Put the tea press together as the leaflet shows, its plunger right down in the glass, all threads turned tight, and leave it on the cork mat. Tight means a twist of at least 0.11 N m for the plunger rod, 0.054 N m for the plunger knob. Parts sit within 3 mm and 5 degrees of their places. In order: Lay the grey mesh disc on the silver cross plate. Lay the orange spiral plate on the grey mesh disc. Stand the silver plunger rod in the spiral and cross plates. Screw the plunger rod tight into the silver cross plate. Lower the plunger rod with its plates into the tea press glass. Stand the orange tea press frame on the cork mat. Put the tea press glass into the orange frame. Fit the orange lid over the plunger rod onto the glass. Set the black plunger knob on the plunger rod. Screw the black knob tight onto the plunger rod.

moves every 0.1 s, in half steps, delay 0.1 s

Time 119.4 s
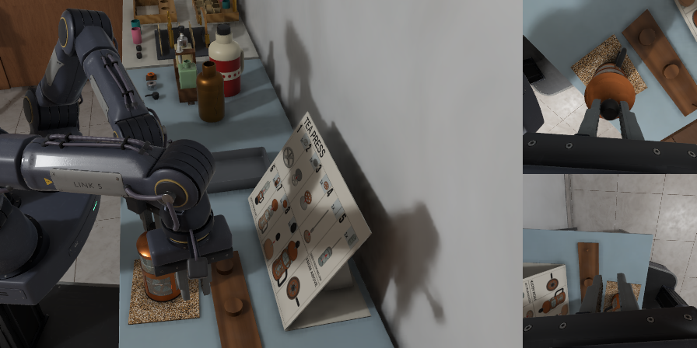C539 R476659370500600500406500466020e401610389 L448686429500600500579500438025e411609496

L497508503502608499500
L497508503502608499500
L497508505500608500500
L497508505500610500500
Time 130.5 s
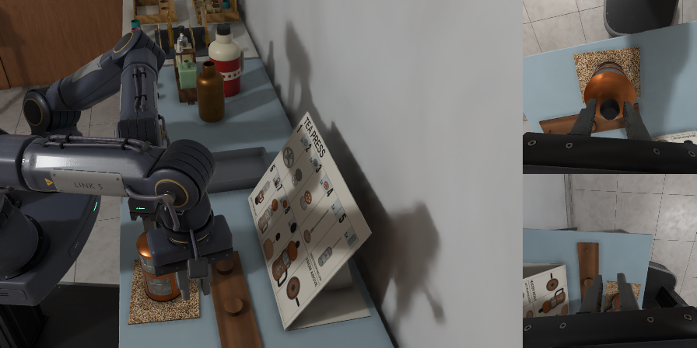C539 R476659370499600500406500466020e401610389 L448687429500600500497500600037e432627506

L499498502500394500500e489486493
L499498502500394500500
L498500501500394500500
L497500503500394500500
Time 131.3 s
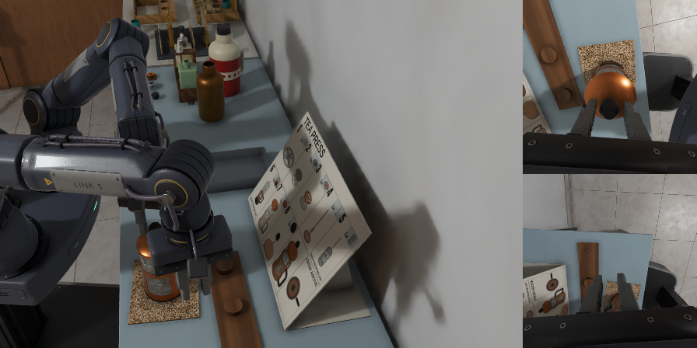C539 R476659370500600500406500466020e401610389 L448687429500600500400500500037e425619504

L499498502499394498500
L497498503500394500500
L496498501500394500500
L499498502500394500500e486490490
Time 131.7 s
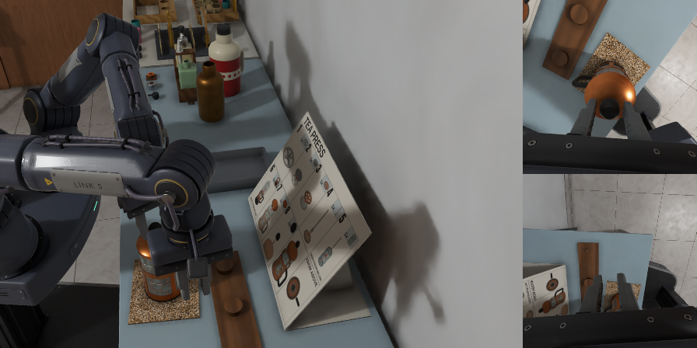C539 R476659370500600500406500466020e401610389 L448687429500600500428500431037e421615502

L499498502500394500500
L499500502500394500500
L498500501499392498500
L498498501499392498500
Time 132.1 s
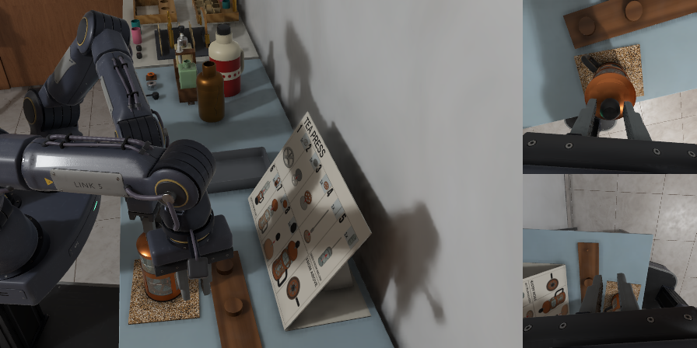C539 R477659370500600500406500466020e401610389 L448687429500600500496500400037e417613499

L497498503500394500500
L497498503500394500500
L499498502500400500500e486494488
L498498501499438498500
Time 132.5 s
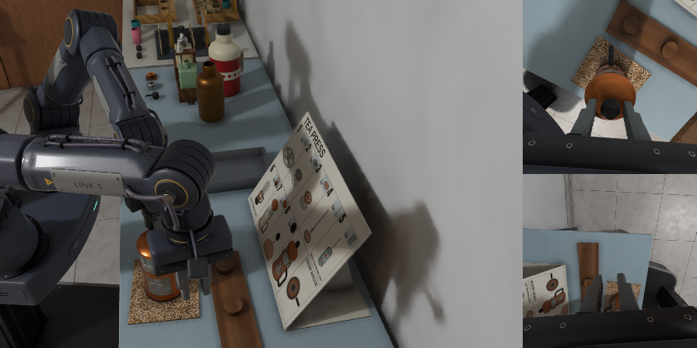C539 R476659370500600500406500466020e401610389 L448687429500600500567500426037e412610496

L499500502500476500500
hold
L499498502500500500463
hold
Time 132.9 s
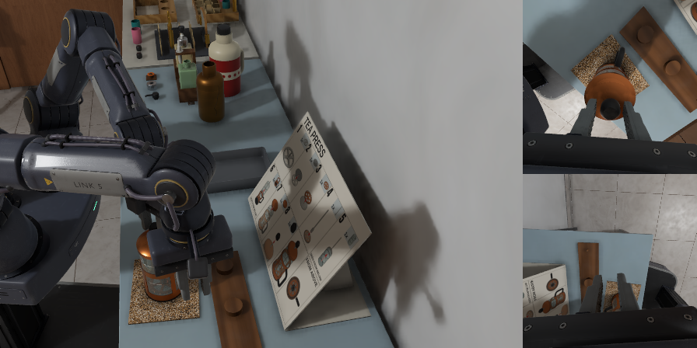C539 R476659370500600500406500466020e401610389 L448687429500600500580501440037e411610496

hold
hold
hold
hold
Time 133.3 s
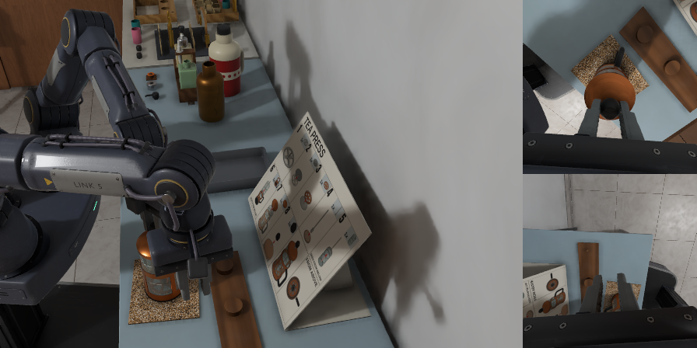C539 R476659370500600500406500466020e401610389 L448687429500600500580500440025e411610496

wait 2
L499504502
L499508502500508500500
L499508502500542500500
L499508502500582500500
L499508502500602500500
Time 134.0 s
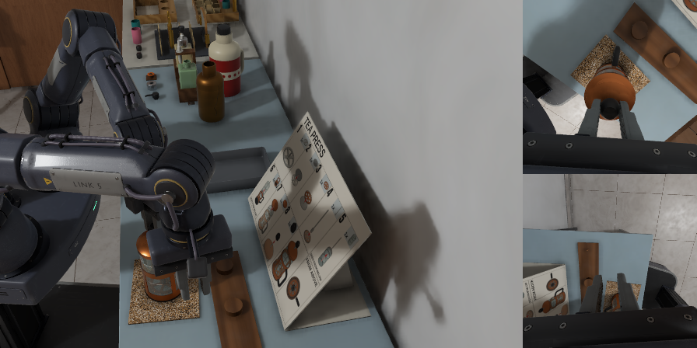C539 R476659370500600500406500466020e401610389 L448687429500600501567501426025e411610496

L499508502498608501500
L497508503498610501500
L497508503500608500500e527518515
L499508502500608500500
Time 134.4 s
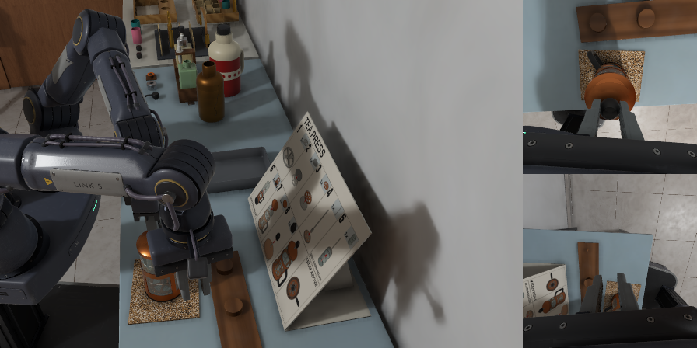C539 R476659370500600500406500466020e401610389 L448687429500600500496500400025e415612499

L499508502501608502500
L497508503501610502500
L497508503500610500500
L497508503501608502500
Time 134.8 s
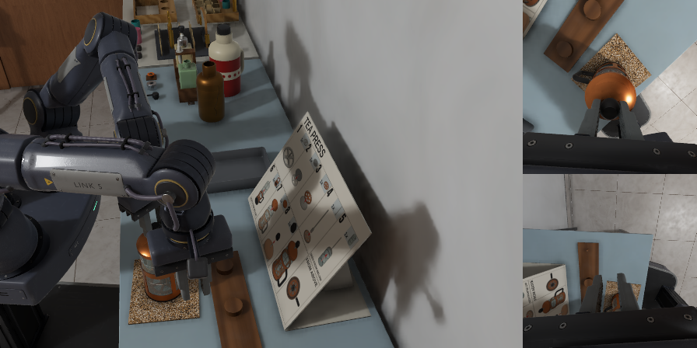C539 R476659370500600500406500466020e401610389 L448687429501600500428501431025e420615501

L499508502501608502500
L497508503501608502500e528526510
L497508503501608502500e528526510
L497508503501608502500e525524507
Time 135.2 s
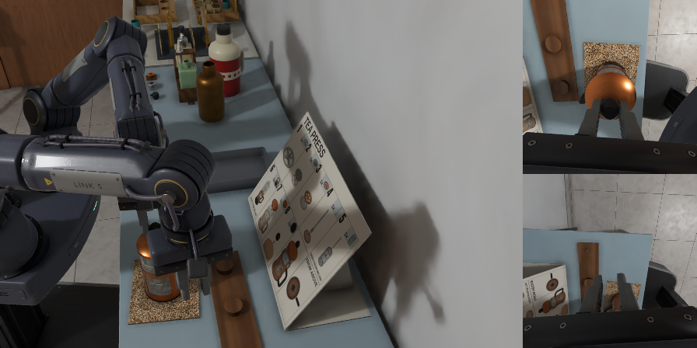C539 R476659370500600500406500466020e401610389 L448687429501600500400501500025e424618503

L497508503501608502500e523524506
L497508503501606502500e522524504
L497508503502610501500e520524502
L497508503502608499500e520524502
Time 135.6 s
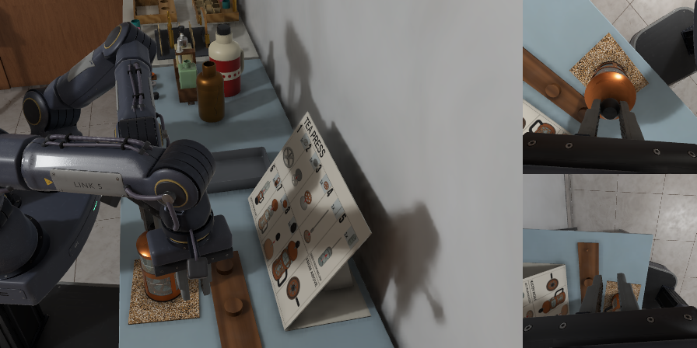C539 R476659370500600500406500466020e401610389 L448687429500600500428500569025e429622505

L497508503502610499500e520526502
L497508503501606502500
L499508502502608501500
L497508503502610499500
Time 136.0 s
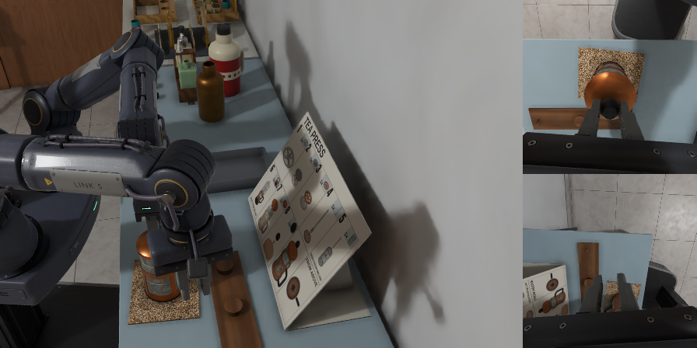C539 R476659370500600500406500466020e401610389 L448687429500600500497500600025e432626506

L497508505500610500500
L499508504500608500500e520528502
L499506502502600499500e516528499
L499502502502564499500
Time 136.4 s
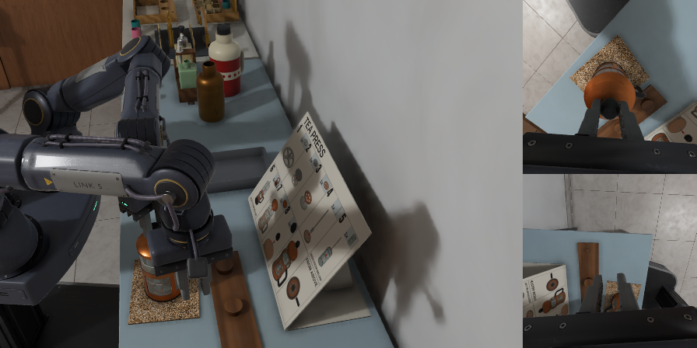C539 R476659370500600500406500466020e401610389 L448687429500600500568500573025e435630507

L499500502502526499512
hold
hold
L497498505
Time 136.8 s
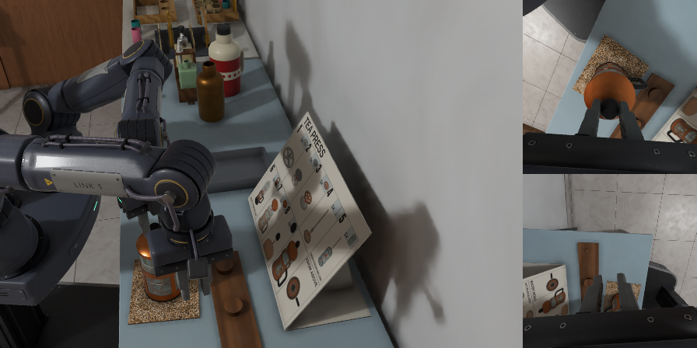C539 R476659370500600500406500466020e401610389 L448687429500600500581500559025e436632506

hold
L499498502
L498498501500492500500
L498498501500454500500
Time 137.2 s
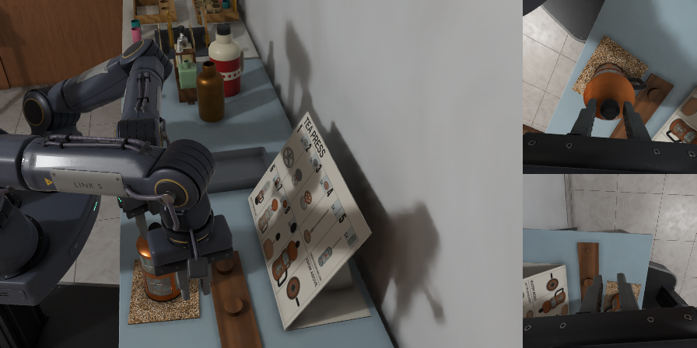C539 R476659370500600500406500466020e401610389 L448687429500600501581500559037e436632506

L499498502499414498500
L499500502499392498500
L497500503500388500500e489484499
L498498501500386500500
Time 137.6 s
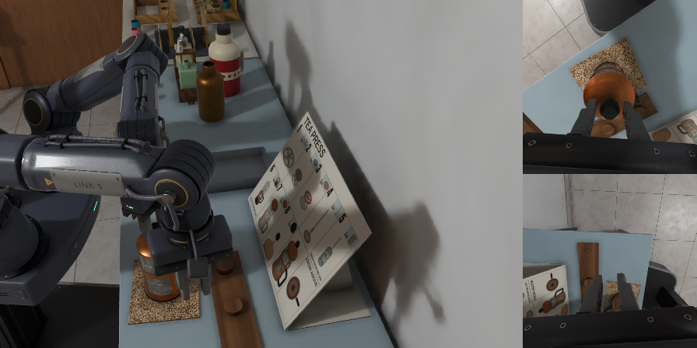C539 R476659370500600500406500466020e401610389 L448687429500600501532499595037e434629506

L499498502500388500500
L499498502499388498500
L497498503499386498500e487484498
L499498502500388500500
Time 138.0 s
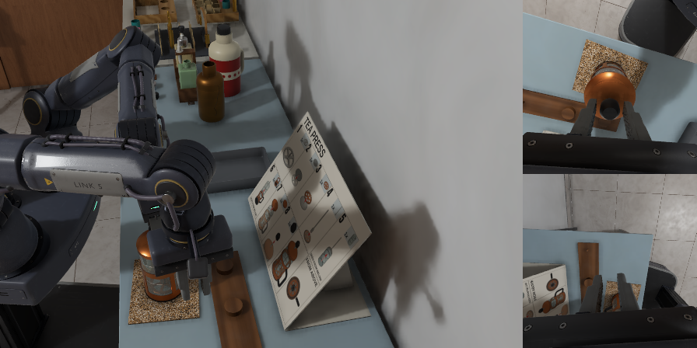C539 R476659370500600500406500466020e401610389 L448687429500600500453500588037e430624505

L499498502500386500500
L498498501500386500500
L496500501499386498500
L499498502499386498500
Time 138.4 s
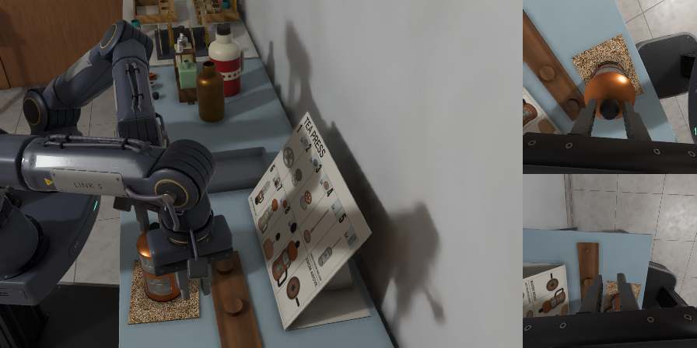C539 R476659370500600500406500466020e401610389 L448687429500600500404500527037e427621504

L499498502500386500500e485486492
L499498502500386500500
L499500502500386500500
L496498501500390500500
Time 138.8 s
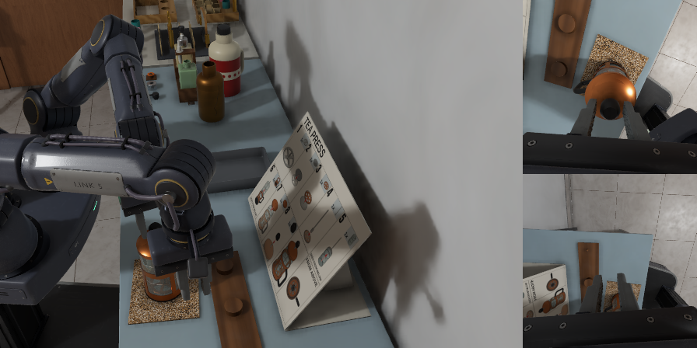C539 R477659370500600500406500466020e401610389 L448687429500600501415500448037e423617502

L499498502500388500500
L499498502499386498500
L499498502499386498500e483490491
L497498503500386500500
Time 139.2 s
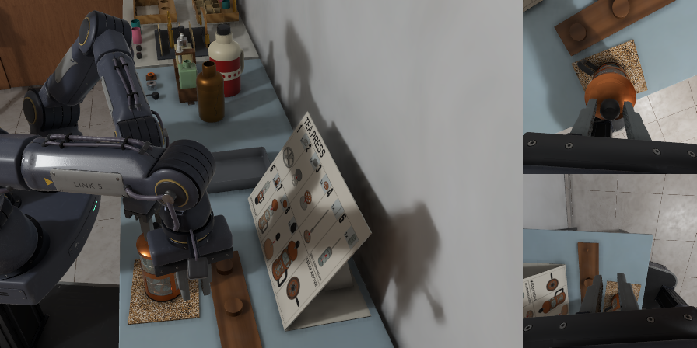C539 R476659370500600500406500466020e401610389 L448687429500600500480500402037e418613500

L499500502500390500500
L498498501499386498500
L498498501499394498500
L497498503500434500500
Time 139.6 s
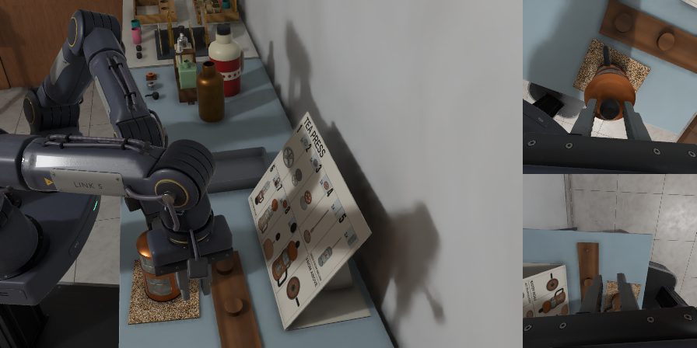C539 R476659370500600500406500466020e401610389 L448687429500600500557500418037e413611497

L499498502500474500500
L499498502
L496500501498500501463
L496500501
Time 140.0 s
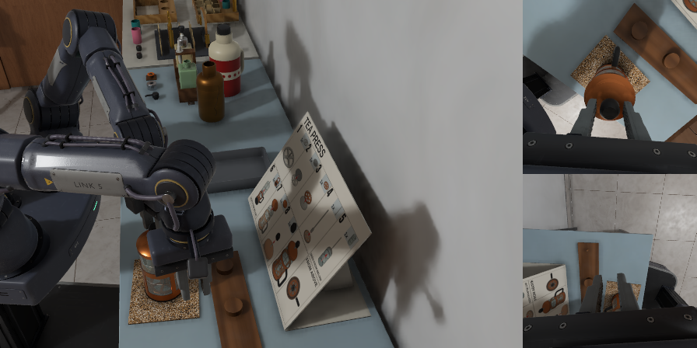C539 R476659370500600500406500466020e401610389 L448687429500600501572500431037e411610496

L499498502500502500500
hold
hold
hold
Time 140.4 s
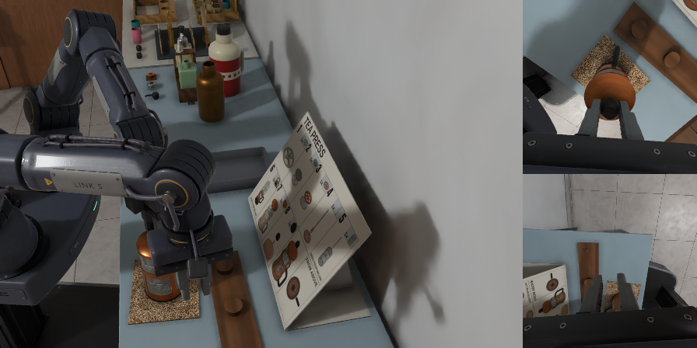C539 R476659370500600500406500466020e401610389 L448687429500600500572500430025e411610496

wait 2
L499508502
L499516502500506500500
L499518502500544500500
L499518502500584500500
L499518502500608500500
L499518502500612500500e532520515
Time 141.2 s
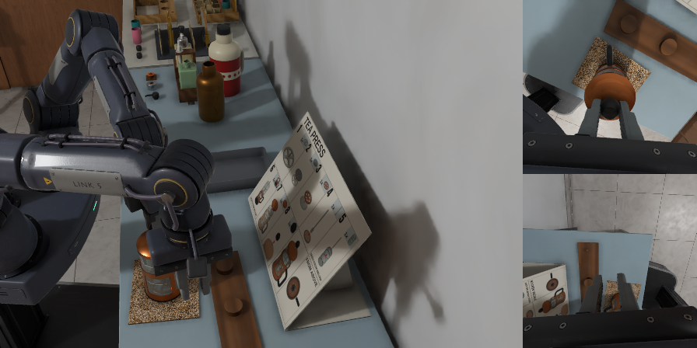C539 R476659370500600500406500466020e401610389 L448687429500600500549500413025e413611497

L499518502500612500500
L499518502500612500500
L499518502500614500500
L499518502500610500500
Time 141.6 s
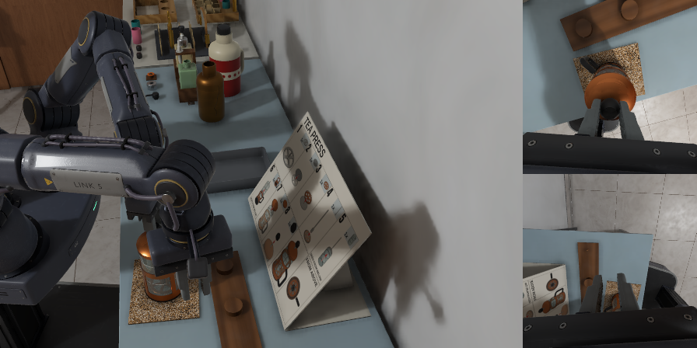C539 R476659370500600500406500466020e401610389 L448687429500600500471500404025e418614500

L499518502500612500500
L497518503501614502500e531526512
L497518503501614502500
L499518502501612502500
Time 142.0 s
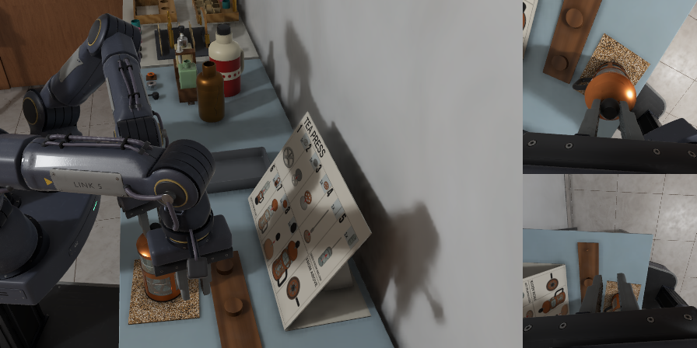C539 R476659370500600500406500466020e401610389 L448687429500600500412500453025e423617502

L497518503501612502500
L497518503500610500500
L497518503500614500500
L497518503502614501500e526532504
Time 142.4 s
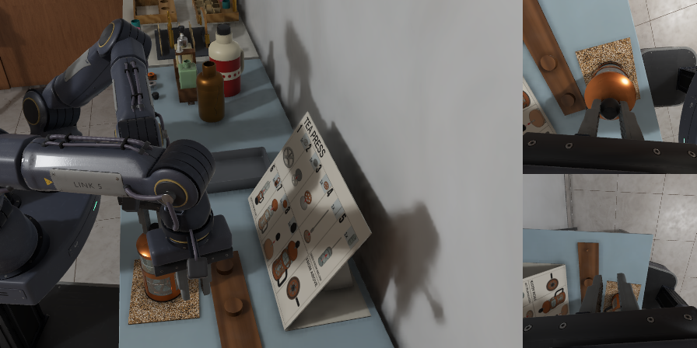C539 R476659370500600500406500466020e401610389 L448687429501600500405501530025e427620504

L497518503502614501500e526532504
L497518503502612501500e525530505
L497518503502614499500e522528504
L499518504502614499500
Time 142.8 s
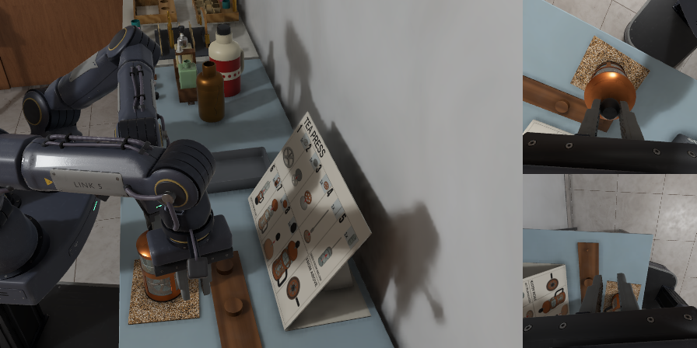C539 R476659370500600500406500466020e401610389 L448687429500600500454500589025e431625505

L499518504502612499500
L499518504502614501500
L499518504502614501500
L499516504502606499500e520530502
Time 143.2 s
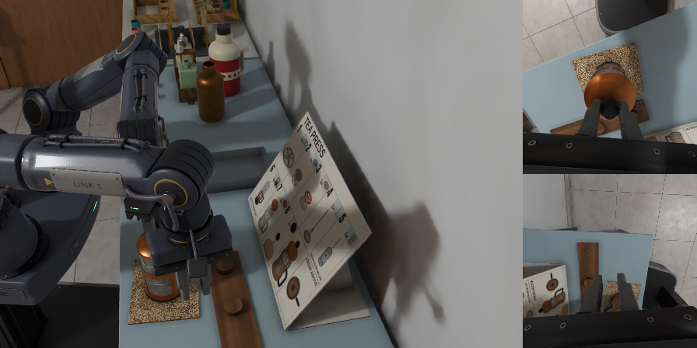C539 R476659370500600500406500466020e401610389 L448687429500600500532500595025e434629506

L497512505502570499500
L499510504
L499508504
hold
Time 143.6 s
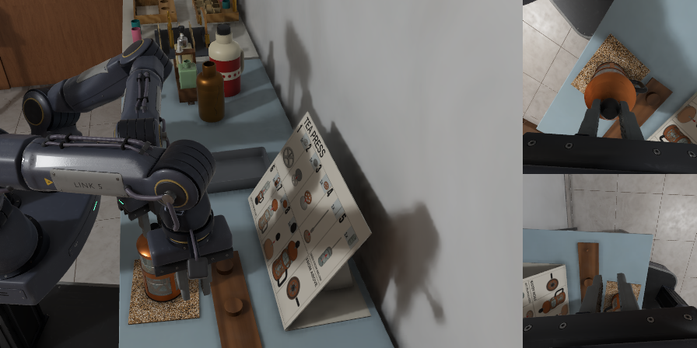C539 R476659370500600500406500466020e401610389 L448687429500600500574500567025e436632506

L499508504502502499500
hold
hold
L499508504502500499525
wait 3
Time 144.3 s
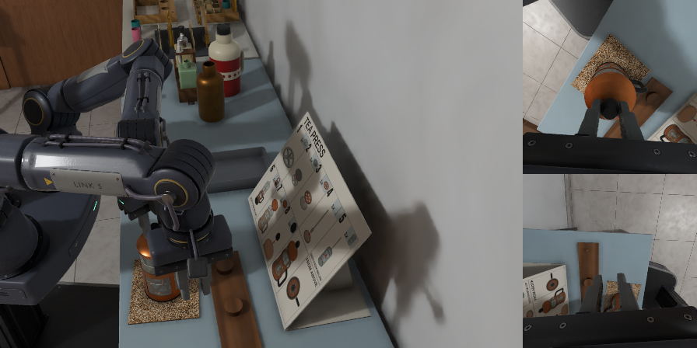C539 R476659370500600500406500466020e401610389 L448687429500600500574500567025e436632506

hold
L496498501
L496494501
L499472502
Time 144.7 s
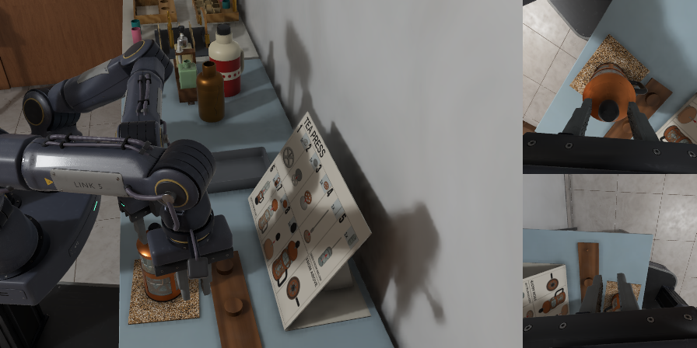C539 R476659370500600500406500466020e401610389 L448688429500600500574500567050e436632506

L495446506
L479430521
L464432540
L448452562
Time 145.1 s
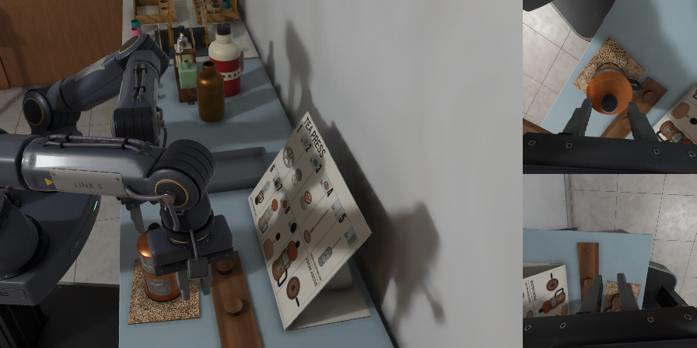C539 R476659370500600500406500466020e401610389 L446679430500600500574500567050e434628507

L438476571
L446488563
L460494546e493488546
L478498523
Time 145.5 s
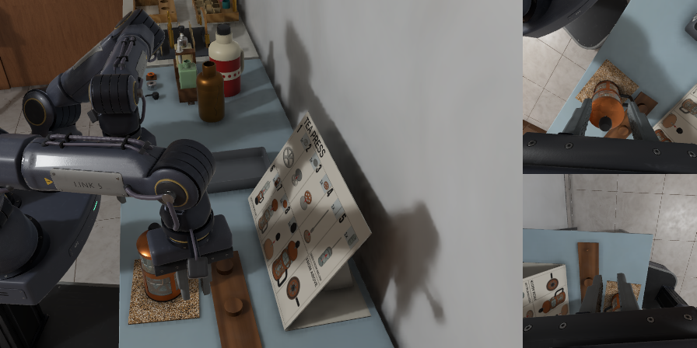C539 R476659370500600500406500466020e401610389 L436672443501600500574499567050e430620521

hold
L497498503
hold
hold
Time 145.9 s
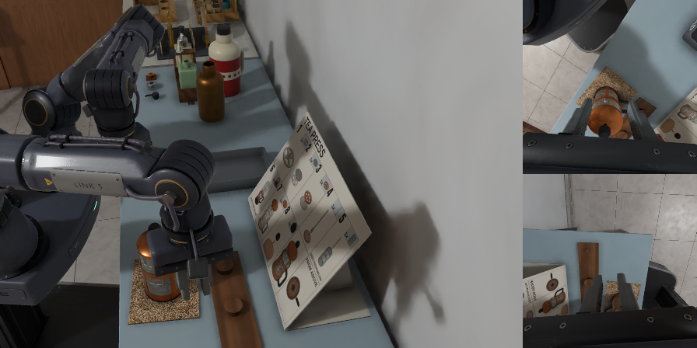C539 R476659370499600500406500466020e401610389 L433672446500600500574500567050e430619524

hold
hold
hold
hold
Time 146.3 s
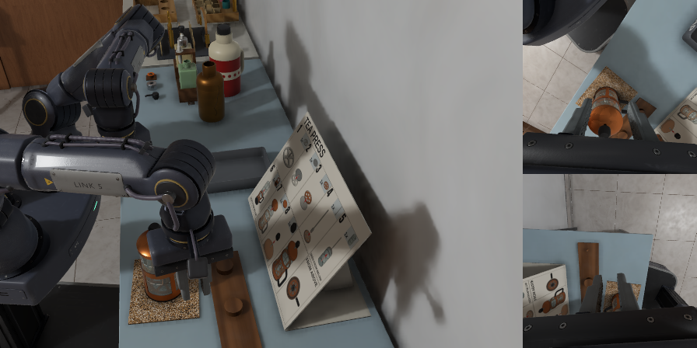C539 R476659370500600500406500466020e401610389 L433672446500600500574500567050e430619524

hold
hold
hold
hold
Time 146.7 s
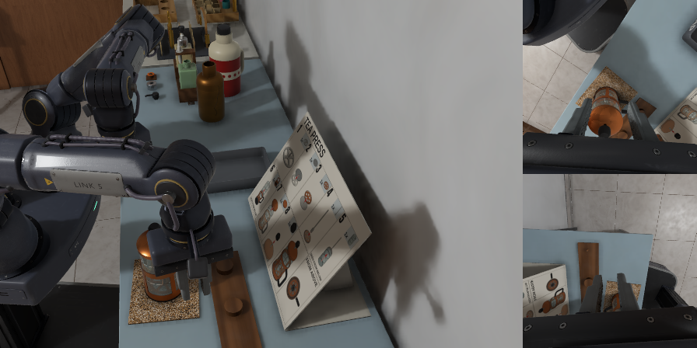C539 R476659370500600500406500466020e401610389 L433672446500600501574500567050e430619524

done
